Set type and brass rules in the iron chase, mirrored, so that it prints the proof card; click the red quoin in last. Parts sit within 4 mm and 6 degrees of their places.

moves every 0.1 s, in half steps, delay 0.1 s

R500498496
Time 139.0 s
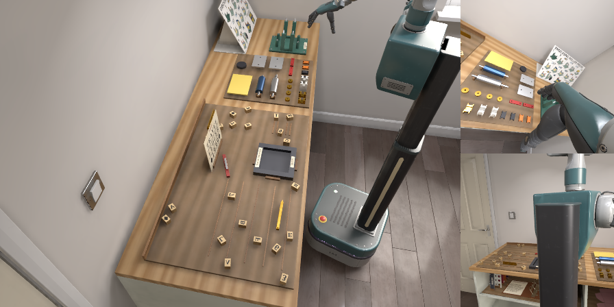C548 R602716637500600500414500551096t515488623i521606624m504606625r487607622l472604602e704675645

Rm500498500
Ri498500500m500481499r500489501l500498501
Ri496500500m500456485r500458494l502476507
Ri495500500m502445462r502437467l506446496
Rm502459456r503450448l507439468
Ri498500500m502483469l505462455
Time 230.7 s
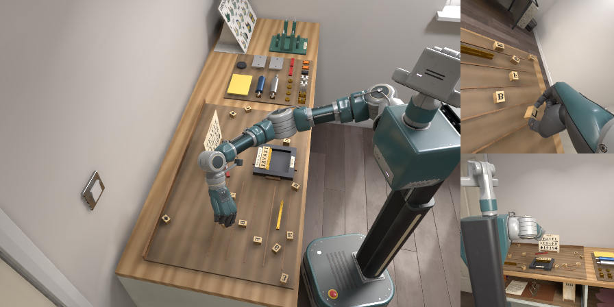C548 R488765416481598488554500416013t515527624i516566625m507544566r490541560l478541554e544725494

B479445500
B478444500
B479445500
B480448500
B482453500
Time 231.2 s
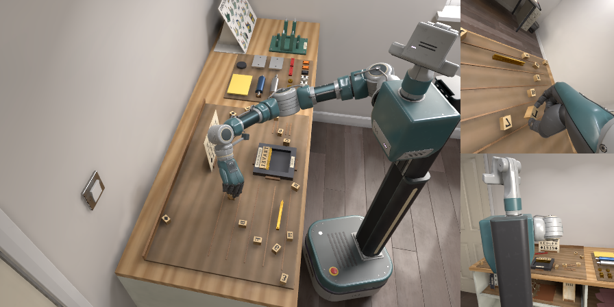C548 R495765446481598488554500416013t515527624i516566625m507544566r490541560l478541554e551724524

B484460500
B488468500
B492478500
B496488500
hold
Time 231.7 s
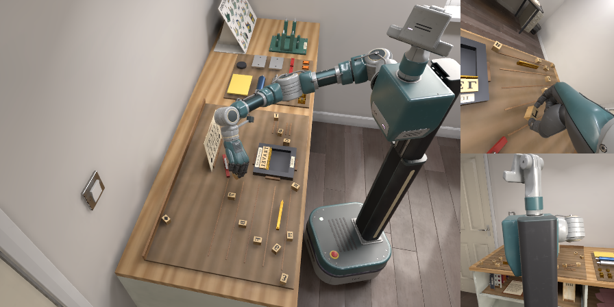C548 R499765464481598488554500416013t515527624i516566625m507544566r490541560l478541554e555724539

hold
hold
hold
hold
Rt502507499i500494499r500501499
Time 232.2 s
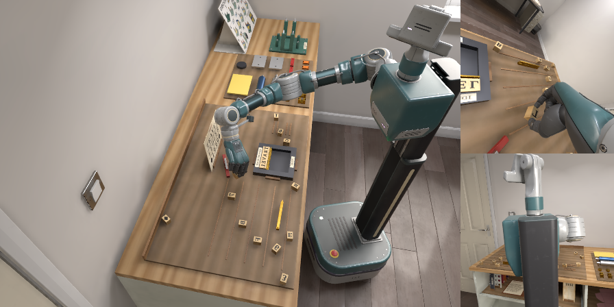C548 R499765464481598488554500416013t515527624i516566625m507544566r490541560l478541554e555724539

hold
hold
hold
hold
R512498505506514502500t499506499i501493498
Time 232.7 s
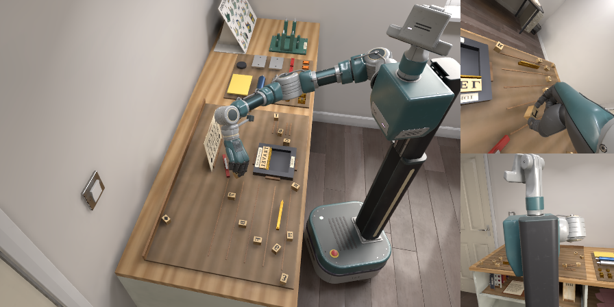C548 R499765464482598488554500416013t516528624i515567626m507544566r490542559l478541554e555724539

R523496513512532505500
R539498526518552507500
R549496532520568509500
R552500535520576505500
R552500535518580501500
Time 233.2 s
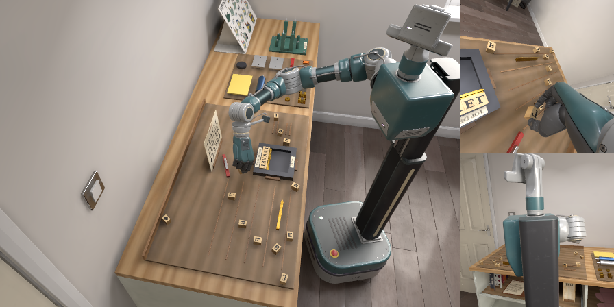C548 R508765472477596513509515402013t515527625i515566625m507544566r490542559l478541554e559726556

R552500535516582499500
R552500537514582497500
R552502541508582496500
R550504544504580496500
R552504545500580500500
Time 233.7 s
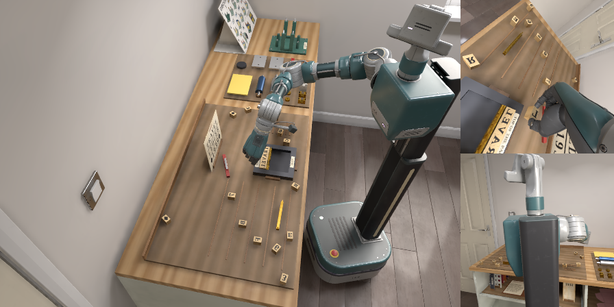C548 R522765483496595532443525421013t515527625i515566625m507544566r490542559l478541554e562728564

R550502544498578502500
R552504545496576506500
R552506545496576508500e519518519
R554508545495576514500
R554510543495572518500
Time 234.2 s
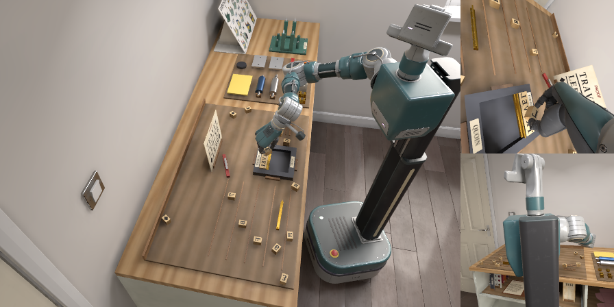C548 R535767495510596525405517474013t515527625i515566625m507544566r490542559l478541554e568733570

R552514541497566520500
R546518534501558520500e508510502
R535522524503544516500e488476503
R521520515504528510500e478458505
R512514509502514504500e486470505
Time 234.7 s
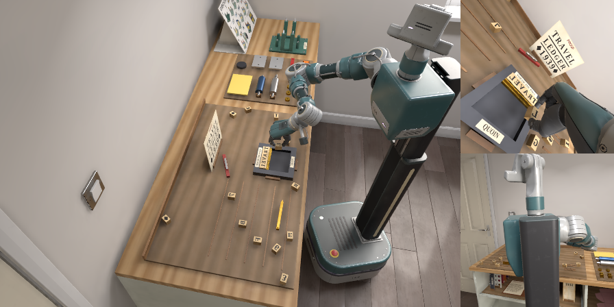C548 R544771503504598520402501518013t515527625i515566625m507544566r490542559l478541554e568733571

Re494486502
hold
R502498496500500500500
hold
hold
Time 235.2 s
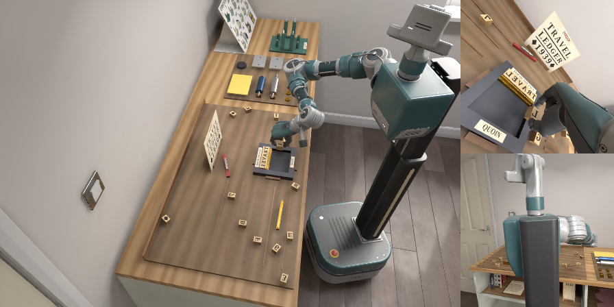C548 R545772504504598520402500521013t515527625i515566625m507544566r490542559l478541554e567731571

hold
R500504496498502502500
R500508496
R500518496498502502500
R502524498
R502528498
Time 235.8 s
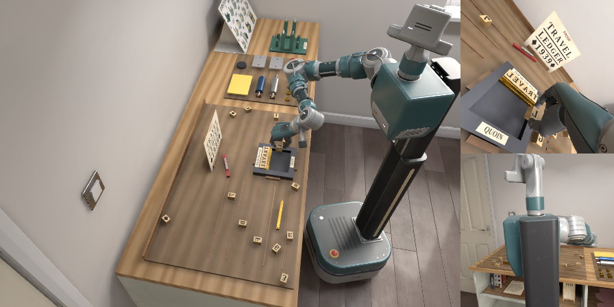C548 R545775503504598519402500522013t515527625i515566625m507544566r490542559l478541554e568733571

R502526498
R504520500
R504510504
hold
R502500500t500505499i501496499
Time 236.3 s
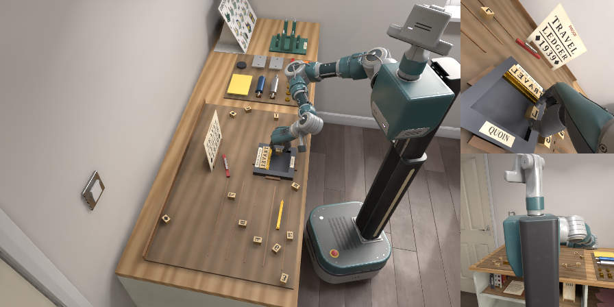C548 R545780504504598519402499522013t515527625i515566625m507544566r490542559l478541554e570735572

R502500498t500502500i500499500
Rt500499500i500501500
Rt500499500i500501500
Rt500498500i500502500
Rt500497500i500502500
